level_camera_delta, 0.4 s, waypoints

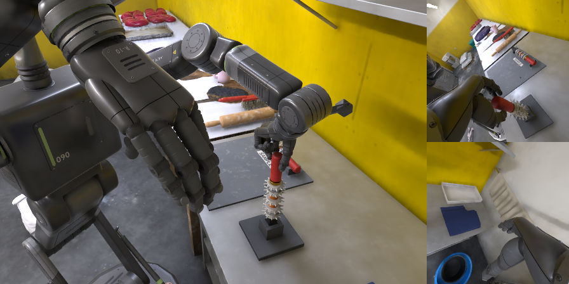R -57 207 265, 0 100 0, 82 0 -58, 96, tips 15 -12 123, 21 106 124, 4 106 125, -13 107 122, -28 104 102. L 139 452 592, 0 100 0, 27 0 -96, 35, tips 14 -22 124, 24 -72 125, 6 -72 125, -10 -40 66, -21 -40 59. Base. Camera 731, -2 55 83, 100 4 0

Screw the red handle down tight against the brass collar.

R501500500500500500500 L500501500500500500489t501495500i500505500m500505500r500500500l500500500 B500500500
